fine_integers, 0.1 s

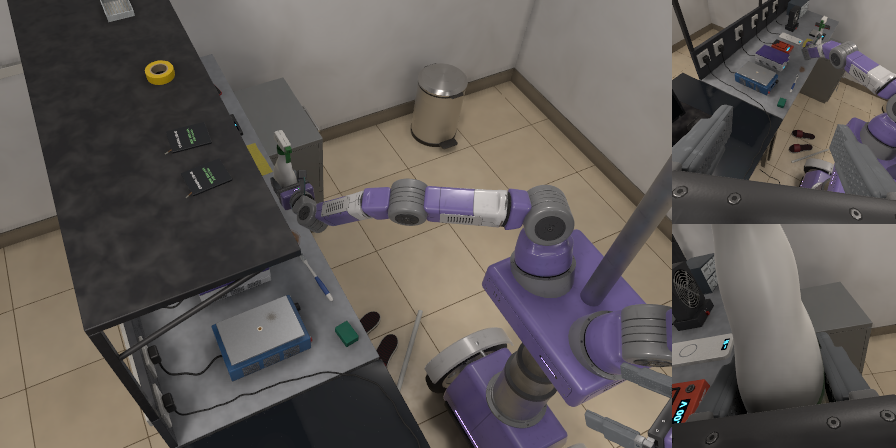R 482 -746 166, 1 -96 -26, -100 -1 0, 60. L 341 273 656, 30 -82 -49, -94 -34 -1, 94. Camera 852 386 1497, -26 -55 -80, -90 43 1
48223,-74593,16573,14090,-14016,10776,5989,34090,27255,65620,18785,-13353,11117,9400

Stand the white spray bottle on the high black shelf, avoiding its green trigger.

48183,-74505,18709,14065,-13996,10800,5194,34023,27354,67529,18774,-13346,11134,9400
